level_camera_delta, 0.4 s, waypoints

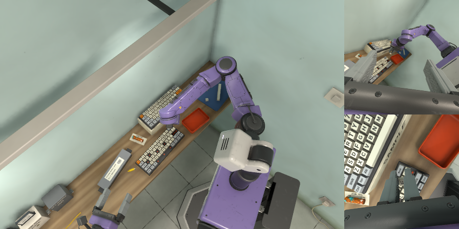R -37 1259 587, 3 95 30, 99 0 -11, 15. L -227 991 166, 34 14 93, 88 -41 -26, 94. Base. Camera 1376, -2 89 45, 100 3 0

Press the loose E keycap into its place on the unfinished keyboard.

R409530381501555500498 L500500500 B500500500
